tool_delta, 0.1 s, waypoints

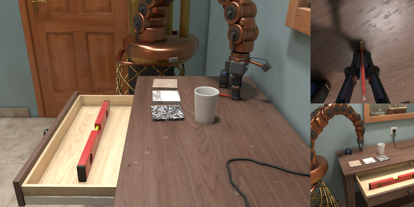R 295 411 997, 0 100 0, -48 0 -88, 6. Camera 1230, 0 41 91, 100 0 0

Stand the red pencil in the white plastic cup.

R499511471500500500494
